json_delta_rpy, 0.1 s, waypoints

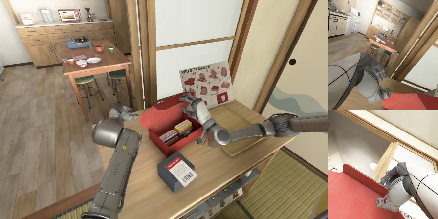R 675 36 224, 97 11 -22, 22 0 98, 30, tips 15 28 134, 26 74 135, 7 74 135, -11 44 71. L 737 273 220, 26 -83 -50, -95 -30 0, 30, tips 15 -28 134, 25 -74 136, 6 -73 135, -11 -44 71. Base. Camera 195 460 667, 67 -44 -60, -54 -84 1

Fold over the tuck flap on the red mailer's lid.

{"right": {"position": {"x": 1.3, "y": -71.5, "z": 6.4}, "rotation": {"roll": 14.3, "pitch": 19.4, "yaw": 10.1}, "grip": 0.28, "thumb": {"thumb_x": -0.3, "thumb_y": 0.2, "thumb_z": 0.0}, "index": {"index_x": -0.3, "index_y": -1.8, "index_z": -0.4}, "middle": {"middle_x": -0.1, "middle_y": -0.7, "middle_z": -0.1}, "ring": {"ring_x": 0.0, "ring_y": 0.0, "ring_z": 0.1}}, "left": {"position": {"x": -0.1, "y": -0.3, "z": -0.1}, "rotation": {"roll": 0.2, "pitch": -0.1, "yaw": 0.0}, "thumb": {"thumb_x": -0.1, "thumb_y": 0.4, "thumb_z": 0.0}, "index": {"index_x": 0.0, "index_y": 1.1, "index_z": -0.9}, "middle": {"middle_x": 0.3, "middle_y": 1.0, "middle_z": -0.8}, "ring": {"ring_x": 0.0, "ring_y": -0.1, "ring_z": -0.8}}}
